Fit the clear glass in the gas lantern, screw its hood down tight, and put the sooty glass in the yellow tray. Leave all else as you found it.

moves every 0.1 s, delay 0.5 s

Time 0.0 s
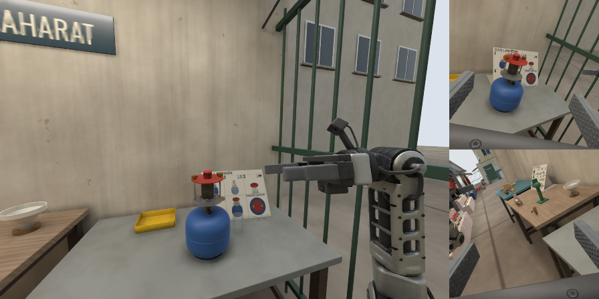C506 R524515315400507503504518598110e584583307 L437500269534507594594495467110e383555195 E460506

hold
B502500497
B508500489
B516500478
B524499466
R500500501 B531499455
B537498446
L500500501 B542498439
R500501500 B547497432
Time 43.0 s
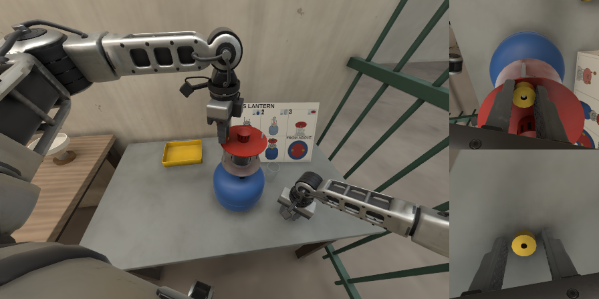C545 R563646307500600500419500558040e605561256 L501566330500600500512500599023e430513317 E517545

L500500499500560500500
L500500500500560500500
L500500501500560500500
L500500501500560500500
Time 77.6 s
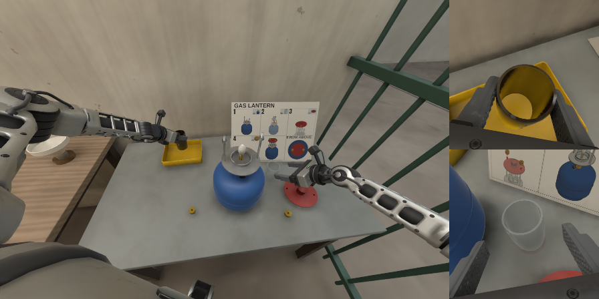C545 R562621344450563560577500564085e610564245 L447617394537566565587500451058e407533308 E517545

R491512511 L500511500
R495507506 L500509500
L500508500
hold
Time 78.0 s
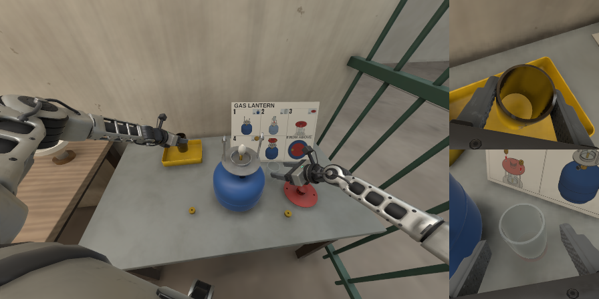C545 R558626349450563560577500564076e603568252 L447624394537566565587500451058e410540308 E517545

L500501500
hold
R500500500500500500495
hold
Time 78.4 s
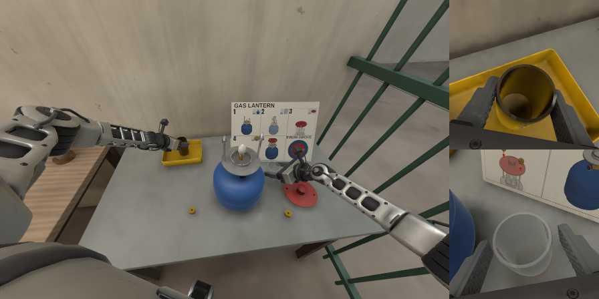C545 R554631353450563560577500564076e598570255 L447629394537566565587500451058e412543309 E517545

R500500500500500500495
hold
R500500501500500500495
hold
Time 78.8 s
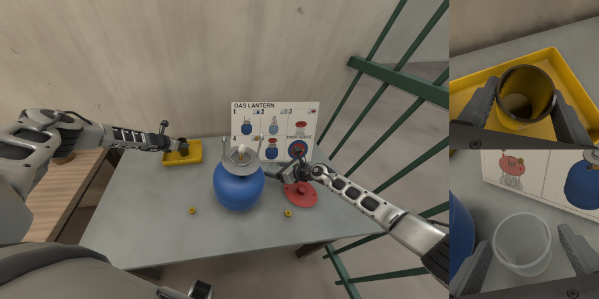C545 R554631353451563560577500564073e598570255 L447630395537566566587500451058e412544309 E517545

R500500500500500501495
hold
R500500500500500500495
hold
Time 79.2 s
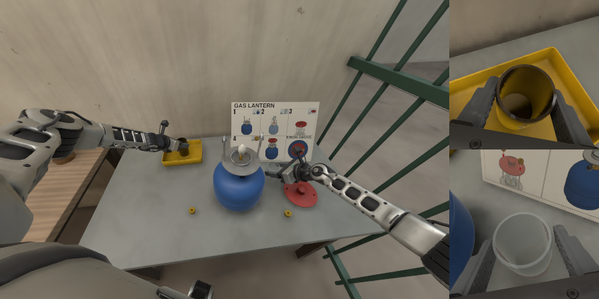C545 R554631353451563560577500564061e598570255 L447630395537566566587500451058e412544309 E517545

hold
hold
R500489500 L500501500500500500523
R500477500
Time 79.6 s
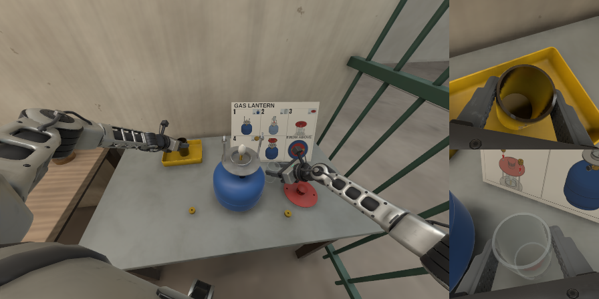C545 R554630353450562560577500564058e598570255 L447630395537566566587500451058e412544309 E517545

R500464500
R499457499500501500500 L500498499
R497449499500503500500 L498491495
R494444497499506500500 L494483490
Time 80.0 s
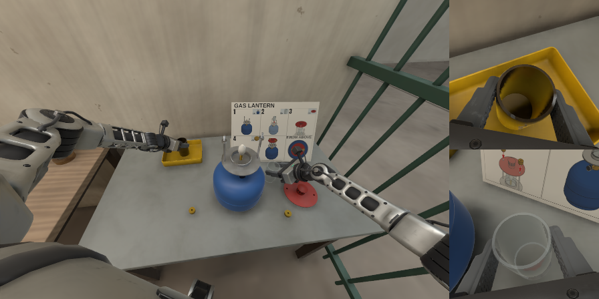C545 R554629353450563560577500564057e599569254 L447630394537566565587500451079e412544308 E517545

R493440496499508500500 L489474482499499500500
R493439496499508500500 L486471473497498500495
R493438496499508500500 L481484461490493498500
R493438496499509500500 L479503450482488496495e478475482
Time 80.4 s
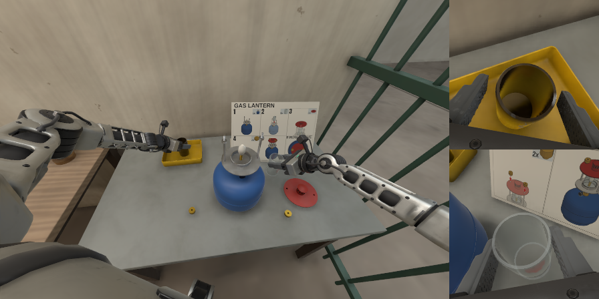C545 R554611353452563561578500562057e607559254 L447629393537566565587500451081e410543308 E517545

R493438496500509500500 L488514443480486495500e480488479
R493438496500508500500 L500514441481485496495
R492438495500508500500 L511512443479482498500
R490439495500509500500 L520508448477480498495
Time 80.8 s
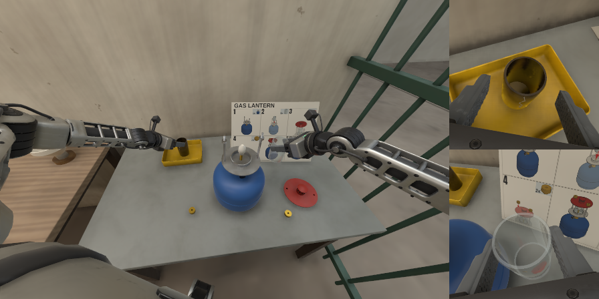C545 R551589351459564565584500554057e612551254 L442619385535568564589498454076e399537301 E517545

R485441493500510500500e490468518 L527507450477479499500
R477447489500511500500e485468521 L531506449479479501495
R464463483501511500500e478474524 L534505448481479502500
R454482479501511501500 L535504449482480503495e519506521
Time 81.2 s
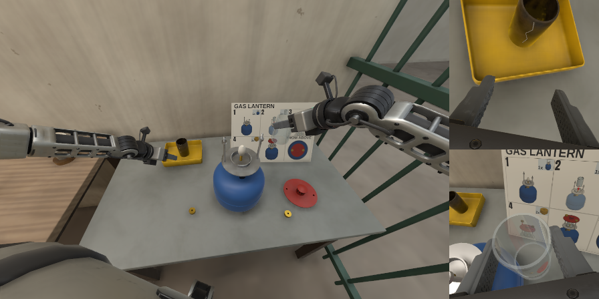C545 R548559349469564570591500541057e613539258 L439625358525584547596481481067e389532290 E517545

R450501478501509501500 L535503451483480504500e523506524
R452514480501508500500 L534504452484480505500e527509525
R463521484500506500500 L529509457487482505500e528513522
R474522489500504501500 L523514466490486504500e525515517
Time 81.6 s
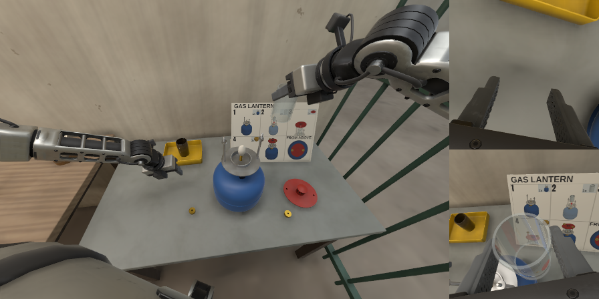C545 R538537344480564574597500526057e607526267 L452627336514596525597482518057e392534294 E517545

R487524494 L514518481494492502500e519513511
R495526497 L505518493497497501500
R499524499 L500511499
R500520500 L500504500
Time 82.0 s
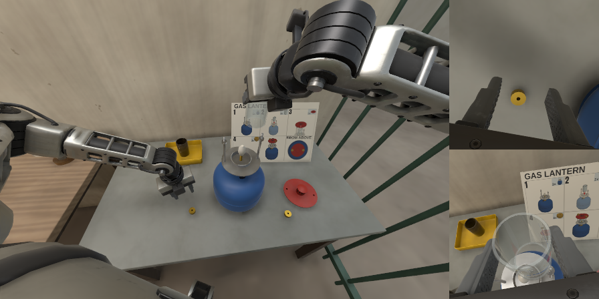C545 R519541335489563577599499514057e593524278 L466629316502600505588495547052e403538304 E517545

R500512500
hold
hold
hold
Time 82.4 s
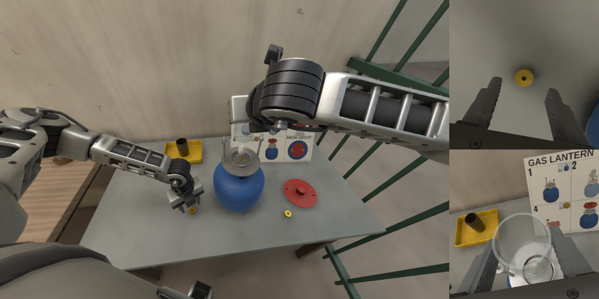C545 R515551334490563577599500513057e590528279 L469636311499600500584501554052e408542307 E517545

R500508500
R500517499
R500523499
R500524500
R500525500
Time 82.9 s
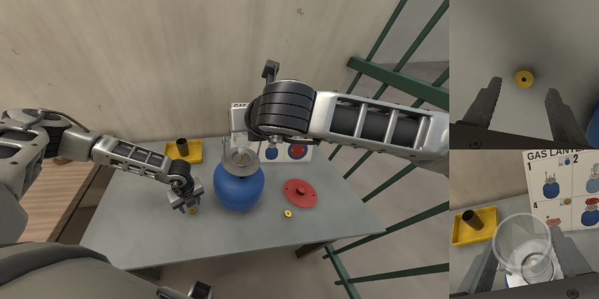C545 R515555334490563577599500513057e591532278 L469636311500600500584500554052e408542307 E517545

R500524500
R500519499
R500514499
R500511500
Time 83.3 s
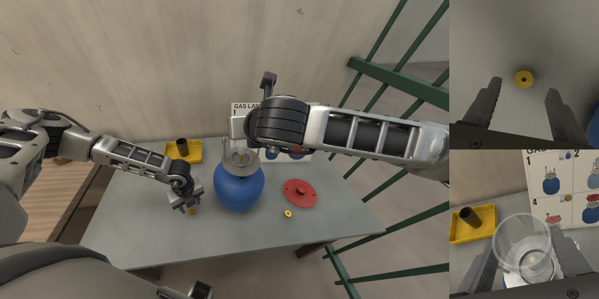C545 R515561334490563577599500513057e591535278 L469636311500600500584500554052e408542307 E517545

R500510500
R500506500
hold
hold
